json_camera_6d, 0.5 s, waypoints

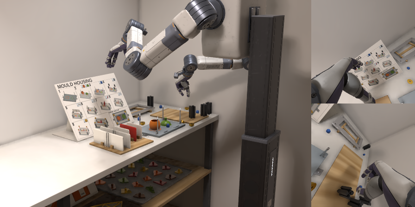R 167 -52 2312, 30 87 40, -62 -14 77, 18, tips 15 24 124, 15 70 125, 6 43 74, -10 40 66, -21 39 60. L -176 -189 2055, 0 97 25, 82 14 -56, 96, tips 15 12 123, 21 -106 124, 4 -106 125, -13 -107 122, -28 -104 102. Base. Camera 666, 0 -97 -25
{"right": {"position": [0.167, -0.052, 2.312], "rotation": [-0.725, 0.476, -0.498, -0.621, -0.139, 0.771], "gripper": 0.018, "thumb": [0.015, 0.024, 0.124], "index": [0.015, 0.070, 0.125], "middle": [0.006, 0.043, 0.074], "ring": [-0.010, 0.040, 0.066], "little": [-0.021, 0.039, 0.060]}, "left": {"position": [-0.176, -0.189, 2.055], "rotation": [0.577, -0.201, 0.791, 0.816, 0.143, -0.559], "gripper": 0.096, "thumb": [0.015, 0.012, 0.123], "index": [0.021, -0.106, 0.124], "middle": [0.004, -0.106, 0.125], "ring": [-0.013, -0.107, 0.122], "little": [-0.028, -0.104, 0.102]}, "base": [0.000, 0.000, 0.000]}

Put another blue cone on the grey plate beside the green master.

{"right": {"position": [0.227, -0.048, 2.427], "rotation": [-0.870, 0.492, -0.043, -0.185, -0.245, 0.952], "gripper": 0.018, "thumb": [0.015, 0.024, 0.124], "index": [0.015, 0.070, 0.125], "middle": [0.006, 0.043, 0.074], "ring": [-0.010, 0.041, 0.066], "little": [-0.021, 0.039, 0.060]}, "left": {"position": [-0.176, -0.189, 2.055], "rotation": [0.578, -0.201, 0.791, 0.816, 0.142, -0.560], "gripper": 0.096, "thumb": [0.015, 0.012, 0.123], "index": [0.021, -0.106, 0.124], "middle": [0.004, -0.106, 0.125], "ring": [-0.013, -0.107, 0.122], "little": [-0.028, -0.104, 0.102]}, "base": [0.000, 0.000, 0.000]}
